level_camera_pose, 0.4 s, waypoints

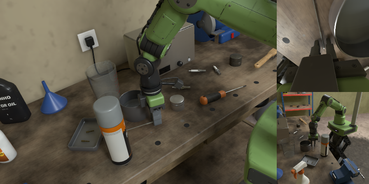R -21 539 596, 0 100 0, -26 0 97, 20. Camera 551, -9 57 82, 99 15 0
R495635399500600500474500597020

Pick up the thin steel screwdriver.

R495635399499600500474500597000
